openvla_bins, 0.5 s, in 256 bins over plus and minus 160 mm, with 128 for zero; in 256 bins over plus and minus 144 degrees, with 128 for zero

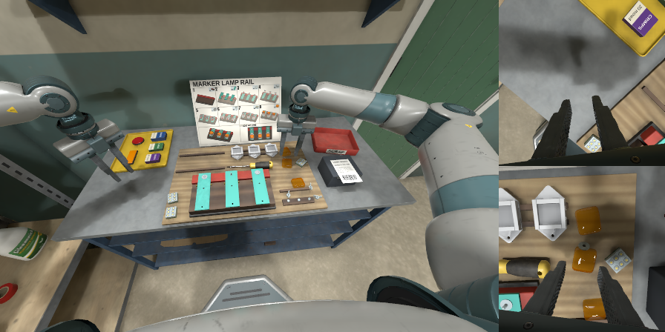R 165 -58 698, 0 66 76, 100 6 -5, 50. L -417 23 546, 0 66 75, 53 -64 56, 33. Base. Camera 577, 0 -66 -76

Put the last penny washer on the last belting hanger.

131 143 145 128 128 129 100 128 128 128 128 128 128 66 128 128 128
